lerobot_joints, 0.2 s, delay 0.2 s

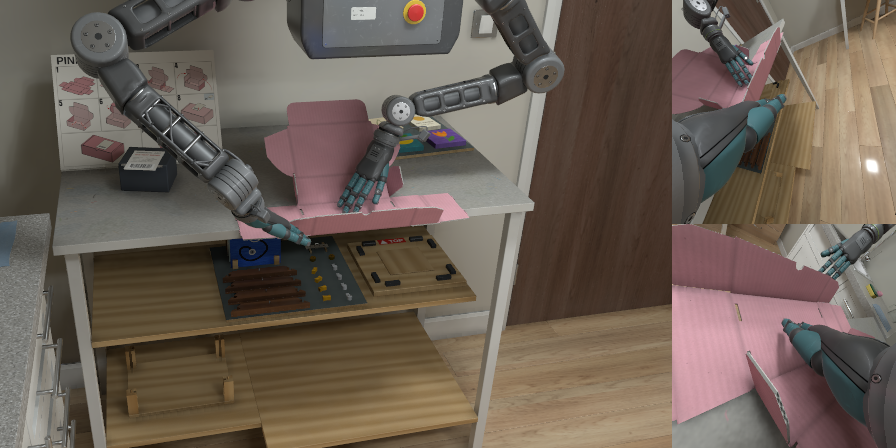R joints 11 46 -87 123 29 -55 -54, 97 -66 909, 24 -6 -97, -61 77 -20, 30, tips 55 104 74, 27 143 97, 5 154 101, -18 146 97. L joints -35 68 -92 110 -89 -50 94, -181 244 920, -4 7 -100, -57 82 9, 29, tips 56 -104 74, 27 -144 97, 4 -153 102, -18 -142 101. Torso joints 754. Base. Camera -1503 495 1732, 85 -25 -47, -26 -96 4
{"right_j1.pos": 10.9, "right_j2.pos": 46.1, "right_j3.pos": -86.8, "right_j4.pos": 123.1, "right_j5.pos": 28.7, "right_j6.pos": -54.9, "right_j7.pos": -53.7, "right_grip.pos": 31, "right_thumb_x.pos": 55.3, "right_thumb_y.pos": 103.8, "right_thumb_z.pos": 74.3, "right_index_x.pos": 26.8, "right_index_y.pos": 143.4, "right_index_z.pos": 96.8, "right_middle_x.pos": 4.9, "right_middle_y.pos": 154.1, "right_middle_z.pos": 101.1, "right_ring_x.pos": -17.8, "right_ring_y.pos": 146.0, "right_ring_z.pos": 96.6, "left_j1.pos": -35.3, "left_j2.pos": 68.0, "left_j3.pos": -92.1, "left_j4.pos": 110.5, "left_j5.pos": -88.6, "left_j6.pos": -49.8, "left_j7.pos": 94.3, "left_grip.pos": 31, "left_thumb_x.pos": 55.7, "left_thumb_y.pos": -104.2, "left_thumb_z.pos": 74.0, "left_index_x.pos": 27.0, "left_index_y.pos": -143.8, "left_index_z.pos": 96.7, "left_middle_x.pos": 4.3, "left_middle_y.pos": -153.4, "left_middle_z.pos": 101.7, "left_ring_x.pos": -17.6, "left_ring_y.pos": -142.0, "left_ring_z.pos": 101.2, "t1.pos": 753.5, "forward.pos": 0.0, "left.pos": 0.0, "turn_left.pos": 0.0}

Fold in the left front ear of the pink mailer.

{"right_j1.pos": 10.5, "right_j2.pos": 44.9, "right_j3.pos": -87.4, "right_j4.pos": 122.4, "right_j5.pos": 25.8, "right_j6.pos": -57.9, "right_j7.pos": -52.6, "right_grip.pos": 15, "right_thumb_x.pos": 56.1, "right_thumb_y.pos": 103.7, "right_thumb_z.pos": 74.3, "right_index_x.pos": 26.8, "right_index_y.pos": 142.6, "right_index_z.pos": 96.8, "right_middle_x.pos": 11.9, "right_middle_y.pos": 143.1, "right_middle_z.pos": 112.1, "right_ring_x.pos": -17.9, "right_ring_y.pos": 147.6, "right_ring_z.pos": 95.3, "left_j1.pos": -31.1, "left_j2.pos": 77.7, "left_j3.pos": -89.5, "left_j4.pos": 120.7, "left_j5.pos": -84.0, "left_j6.pos": -41.7, "left_j7.pos": 88.9, "left_grip.pos": 31, "left_thumb_x.pos": 55.7, "left_thumb_y.pos": -104.5, "left_thumb_z.pos": 74.1, "left_index_x.pos": 27.1, "left_index_y.pos": -144.6, "left_index_z.pos": 96.1, "left_middle_x.pos": 4.2, "left_middle_y.pos": -153.3, "left_middle_z.pos": 101.5, "left_ring_x.pos": -17.6, "left_ring_y.pos": -145.0, "left_ring_z.pos": 98.3, "t1.pos": 753.0, "forward.pos": 0.0, "left.pos": -0.2, "turn_left.pos": 0.0}
